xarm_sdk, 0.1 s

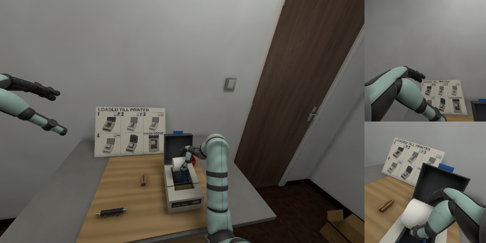R 541 -330 960, 18 47 -87, 93 -36 0, 51, tips 12 7 105, 17 70 105, 3 71 105. L 476 8 1266, 37 -70 -61, -91 -13 -40, 81, tips 13 10 103, 18 -89 104, 3 -89 105. Base. Camera 163 -52 1367, 74 -53 -41, -54 -84 9
right.set_servo_cartesian([540.7, -330.5, 959.5, -180.0, -30.0, 69.1])
right.set_gripper_position(542)
right.move_thumb(11.5, 6.5, 104.6)
right.move_index(17.4, 69.8, 105.4)
right.move_middle(3.3, 71.2, 105.0)
left.set_servo_cartesian([476.3, 7.8, 1265.5, -147.0, -43.0, -105.9])
left.set_gripper_position(850)
left.move_thumb(12.7, 10.2, 103.3)
left.move_index(17.8, -89.0, 104.3)
left.move_middle(3.4, -89.5, 105.3)
base.move(0.0, 0.0, 0.0)

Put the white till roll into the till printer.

right.set_servo_cartesian([539.8, -330.5, 954.7, -180.0, -30.5, 68.6])
right.set_gripper_position(388)
right.move_thumb(14.1, 34.5, 99.6)
right.move_index(16.9, 50.3, 102.3)
right.move_middle(3.6, 61.6, 103.2)
left.set_servo_cartesian([476.1, 7.9, 1265.6, -147.0, -43.0, -106.0])
base.move(-0.1, -0.1, 0.0)
